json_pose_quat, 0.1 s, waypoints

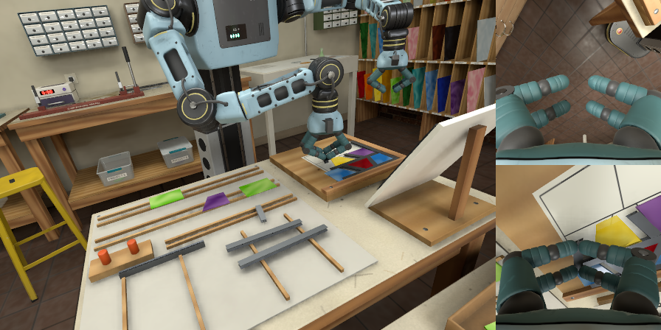R 413 -19 888, -1 -1 -100, 64 77 -1, 0, tips 19 -8 109, 19 8 109, -19 8 108, -19 -8 108. L 397 333 979, 0 0 -100, -86 -51 0, 20, tips 19 18 109, 19 -18 109, -19 -18 109, -19 18 109. Base. Camera 818 -554 1211, -74 52 -43, 62 77 -13
{"right": {"position": [0.413, -0.019, 0.888], "rotation": [0.001, -0.343, -0.939, 0.005], "gripper": 0.000, "thumb": [0.019, -0.008, 0.109], "index": [0.019, 0.008, 0.109], "middle": [-0.019, 0.008, 0.108], "ring": [-0.019, -0.008, 0.108]}, "left": {"position": [0.397, 0.333, 0.979], "rotation": [0.002, 0.868, -0.496, 0.000], "gripper": 0.020, "thumb": [0.019, 0.018, 0.109], "index": [0.019, -0.018, 0.109], "middle": [-0.019, -0.018, 0.109], "ring": [-0.019, 0.018, 0.109]}, "base": [0.000, 0.000, 0.000]}

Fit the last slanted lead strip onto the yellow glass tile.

{"right": {"position": [0.416, 0.000, 0.885], "rotation": [0.001, -0.338, -0.941, 0.000], "thumb": [0.019, -0.005, 0.107], "index": [0.019, 0.004, 0.106], "middle": [-0.019, 0.004, 0.106], "ring": [-0.019, -0.004, 0.106]}, "left": {"position": [0.397, 0.331, 0.980], "rotation": [0.002, 0.869, -0.494, 0.001], "gripper": 0.021}}
